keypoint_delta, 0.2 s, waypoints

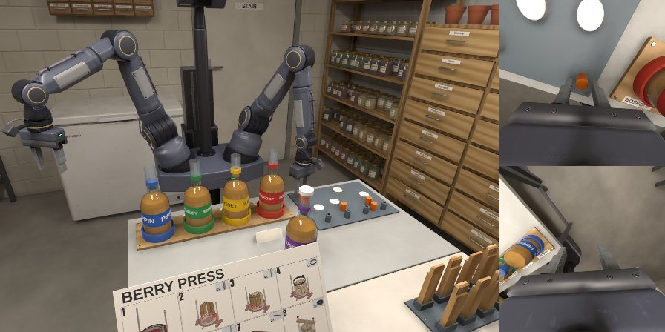R -595 415 836, 0 100 0, -99 0 16, 60. L 232 657 1137, 0 100 0, -81 0 -59, 38. Base. Camera 1447, 1 43 90, 100 -2 0

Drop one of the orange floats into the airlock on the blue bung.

R500500500 L500500499514499512486499492 B500500500
